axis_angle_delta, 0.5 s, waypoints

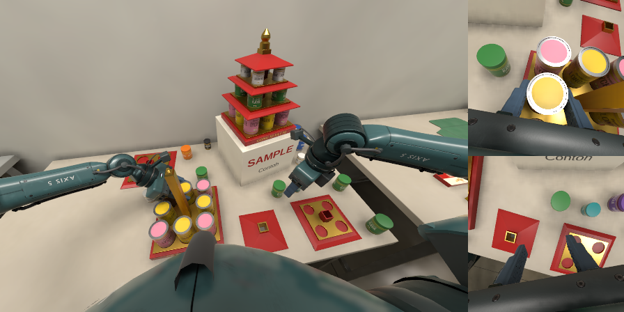R 343 -239 911, 15 8 -98, 50 -87 1, 63. L 444 98 824, 1 -67 -74, -100 -1 0, 52. Base. Head -10 44. Camera 110 -14 1290, 71 -12 -69, -17 -99 0

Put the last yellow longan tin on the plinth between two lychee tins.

right position: 0.0 0.1 0.0
left position: 0.0 0.0 -0.3; rotation: 0.64 -0.40 0.65 0.2; gripper: 6.3
base: -0.1 0.0 0.0
head: 0.5 0.1
